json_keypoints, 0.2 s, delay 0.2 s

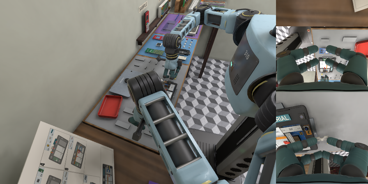R 346 -154 20, -13 4 -99, -26 -97 -1, 19, tips 19 -17 109, 19 18 109, -19 5 107, -19 -5 107. L 380 247 131, -2 -14 -99, 99 -12 0, 16, tips 19 16 109, 19 -16 109, -19 -16 109, -19 15 109. Base. Camera 318 499 586, 24 -64 -73, -95 -30 -5
{"right": {"points": [361.9, -159.2, 138.9, 351.0, -134.9, 20.3, 340.9, -172.7, 19.9], "thumb": [18.7, -17.5, 108.6], "index": [18.6, 17.8, 109.5], "middle": [-18.6, 5.2, 107.3], "ring": [-18.6, -5.1, 107.0]}, "left": {"points": [381.9, 263.1, 249.7, 397.2, 244.5, 130.8, 362.0, 248.8, 130.9], "thumb": [18.6, 16.1, 109.4], "index": [18.6, -15.6, 109.2], "middle": [-18.6, -15.6, 109.2], "ring": [-18.6, 15.5, 109.1]}, "base": [0.0, 0.0, 0.000]}

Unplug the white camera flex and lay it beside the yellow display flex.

{"right": {"points": [351.7, -187.0, 117.4, 337.7, -170.8, -1.3, 331.7, -194.2, -1.3], "thumb": [18.7, -11.5, 105.6], "index": [18.6, 7.8, 102.6], "middle": [-18.6, -0.1, 103.4], "ring": [-18.6, -0.8, 103.7]}, "left": {"points": [381.8, 262.5, 249.9, 397.3, 244.0, 131.0, 361.7, 248.5, 131.1], "thumb": [18.6, 16.2, 109.5], "index": [18.6, -15.9, 109.3], "middle": [-18.6, -15.9, 109.3], "ring": [-18.6, 15.7, 109.3]}, "base": [-0.2, -0.2, 0.000]}
